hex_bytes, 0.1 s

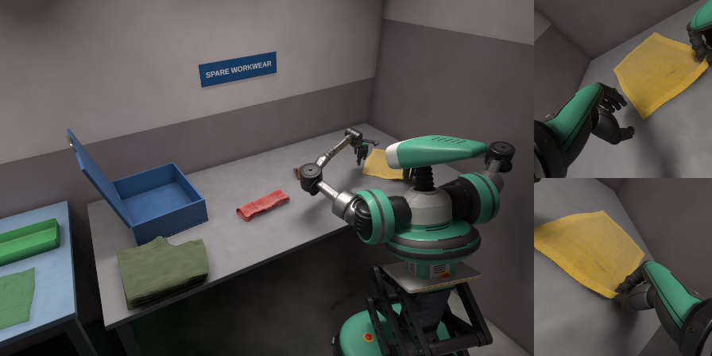R 649 972 1460, 4 99 10, 32 -10 94, 0, tips 16 38 125, 22 51 126, 5 51 125, -13 47 122, -27 48 109. L 440 914 1532, 3 100 5, -54 5 -84, 44, tips 15 -17 124, 21 -76 126, 4 -76 125, -12 -77 122, -28 -79 109. Base. Camera 1003, -2 55 84, 100 4 0

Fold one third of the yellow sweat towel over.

800800800800800800FFF8008008008008008008008008008008008008008008008547CE85D7E07E381C89D800800800800800800800800800800800800800800800800800800
